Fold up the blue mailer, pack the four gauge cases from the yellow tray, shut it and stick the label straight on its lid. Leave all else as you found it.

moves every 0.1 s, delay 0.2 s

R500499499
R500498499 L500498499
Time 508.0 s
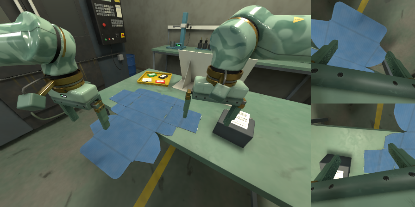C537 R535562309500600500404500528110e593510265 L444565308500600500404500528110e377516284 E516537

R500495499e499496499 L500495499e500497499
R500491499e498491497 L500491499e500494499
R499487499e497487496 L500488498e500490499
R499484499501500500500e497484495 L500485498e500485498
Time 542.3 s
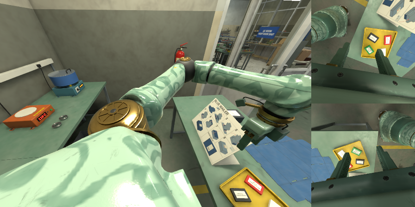C536 R609591216500600500405500470060e590543147 L580590306500600500595500530060e524536352 E572536

B499532472
B499536469
B499539466
B499542463
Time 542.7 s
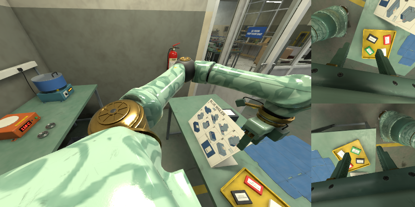C536 R609591216500600500405500470060e590543147 L580590306500600500595500530060e524536352 E572536

B499545461
B499547459
B499549457
B499550456
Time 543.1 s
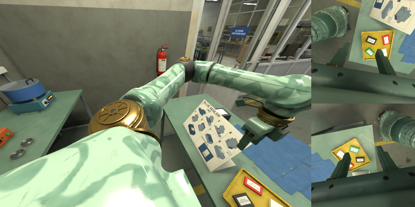C536 R609591216500600500405500470060e587543148 L580590306500600500595500530060e525536354 E572536

B499553454
B499554453
B500555452
B500555451
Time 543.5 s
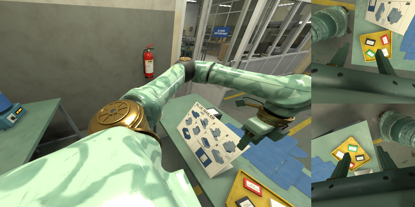C536 R609591216500600500405500470060e587543148 L580590306500600500595500530060e525536354 E572536

B499556451
B499556452
B499555452
B499554452
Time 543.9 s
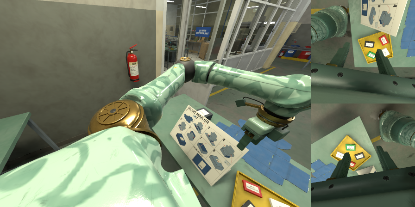C536 R609591216500600500405500470060e587543148 L580591306500600500595500530060e525536354 E572536

B499553453
B500553454
B500551456
B499548457
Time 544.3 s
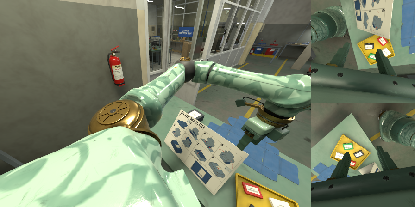C536 R609591216500600500405500470060e590543147 L580590306500600500595500530060e524536351 E572536

B499546460
B499544462
B499541464
B499538466
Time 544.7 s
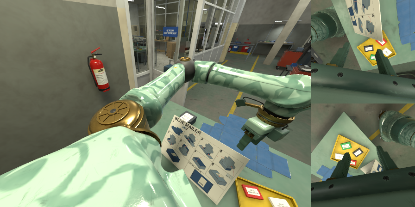C536 R609591216500600500405500470060e588543147 L580590306500600500595500530060e525536353 E572536

B499535469
B499531473
B499527476
B499523480
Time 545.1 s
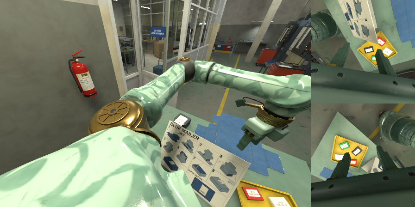C536 R609591216500600500405500470060e590543146 L580591306500600500595500530060e524536351 E572536

B499520483
B499516486
B499512490
B500507494
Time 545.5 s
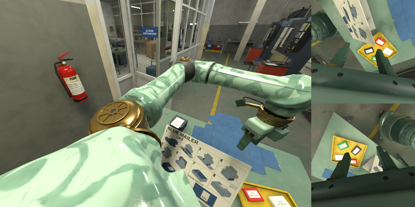C536 R609591216500600500405500470060e590543147 L580591306500600500595500530060e524536351 E572536

hold
hold
hold
hold
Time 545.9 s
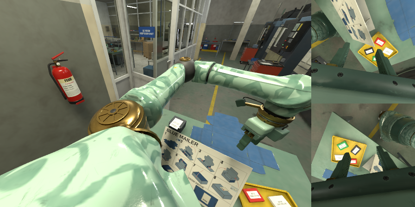C536 R609591216500600500405500470060e590543146 L580591306500600500595500530060e524536351 E572536

hold
hold
hold
hold
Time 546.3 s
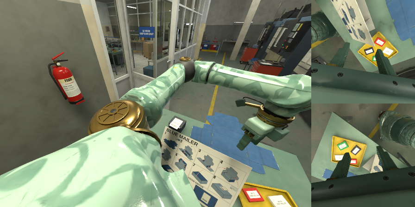C536 R609591216500600500405500470060e590543147 L580591306500600500595500530060e524536351 E572536

L490500511497494504500
L480502522494488508500
L478508525493486509500
L480515523493486509500
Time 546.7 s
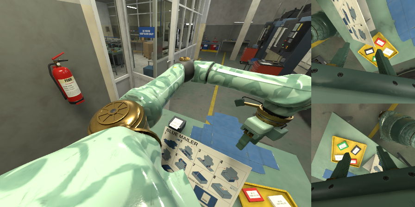C536 R609591216500600500405500470060e589543147 L578591308497600498594503534060e522536353 E572536

L482519519493486510500
L483522517493486510500
L484524517494486509500
L484524517494486509500
